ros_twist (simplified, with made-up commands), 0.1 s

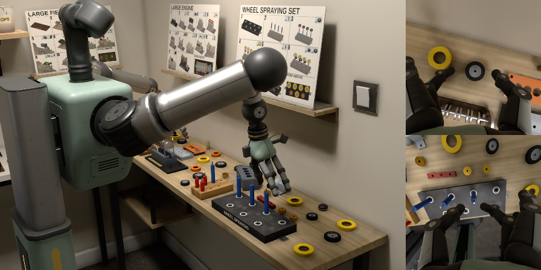R 506 -227 134, 12 -4 -99, -13 -99 2, 29, tips 0 -25 145, 23 86 141, 0 21 146, -23 86 141. L 708 612 45, 51 7 -86, 12 -99 -1, 71, tips 0 45 145, 23 -102 129, 0 -44 147, -23 -102 129. Base. Camera -371 -1229 718, 52 80 -31, 83 -56 -5

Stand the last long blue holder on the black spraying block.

right_twist: {linear: {x: 0.008, y: 0.196, z: 0.056}, angular: {x: 0.00, y: 0.00, z: 0.00}}
right_gripper: {position: 0.041}
right_thumb: {thumb_x: 0.000, thumb_y: 0.011, thumb_z: 0.001}
right_index: {index_x: 0.000, index_y: 0.013, index_z: -0.009}
right_middle: {middle_x: 0.000, middle_y: 0.000, middle_z: 0.000}
right_ring: {ring_x: 0.000, ring_y: 0.013, ring_z: -0.010}
left_twist: {linear: {x: 0.002, y: -0.005, z: 0.002}, angular: {x: 0.00, y: 0.00, z: 0.00}}
left_gripper: {position: 0.072}
left_thumb: {thumb_x: 0.000, thumb_y: 0.000, thumb_z: 0.000}
left_index: {index_x: 0.000, index_y: 0.000, index_z: 0.000}
left_middle: {middle_x: 0.000, middle_y: 0.000, middle_z: 0.000}
left_ring: {ring_x: 0.000, ring_y: 0.000, ring_z: 0.000}
cmd_vel: {linear: {x: 0.000, y: 0.000}, angular: {z: 0.00}}
